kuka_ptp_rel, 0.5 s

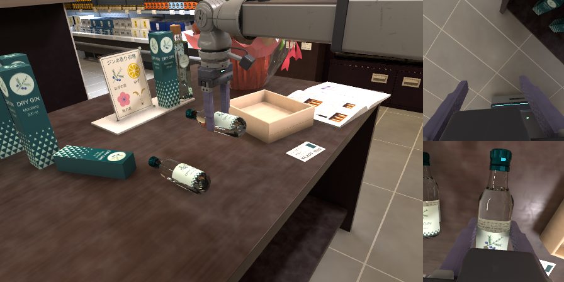R joints 53 174 157 0 -90 -8, 495 -750 99, 0 0 -100, -71 -71 0, 47. L joints 0 155 187 0 -90 0, 793 170 99, 0 0 -100, 0 -100 0, 80. Torso joints 548. Camera 563 -99 397, -7 -88 -47, -99 10 -5

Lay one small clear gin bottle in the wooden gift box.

R: PTP_REL {A1 0.36, A2 0.2, A3 0.2, A4 0.01, A5 -0.02, A6 -0.11}
R: GRIP(30.0)
SET_torso({t1 -1.0})
